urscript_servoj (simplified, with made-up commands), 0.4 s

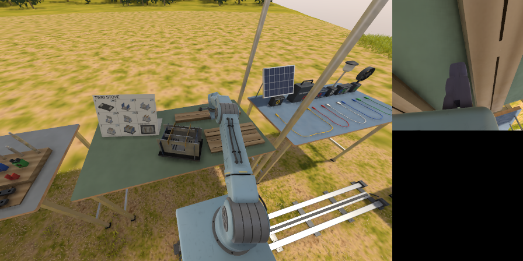R joints 15 72 4 45 -20 61 66, 781 -163 47, 18 -2 -98, 98 -6 18, 0. Torso joints 574. Base. Camera 18 164 742, 67 -18 -72, -26 -97 0
servoj([0.2533, 1.2636, 0.0766, 0.7875, -0.3543, 1.0624, 1.1518])
rq_move(255)
set_torso([0.574])
set_base([0.000, 0.000, 0.0000])

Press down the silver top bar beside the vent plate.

servoj([0.2531, 1.0875, 0.0541, 0.9446, -0.3750, 1.1892, 1.1055])
rq_move(90)
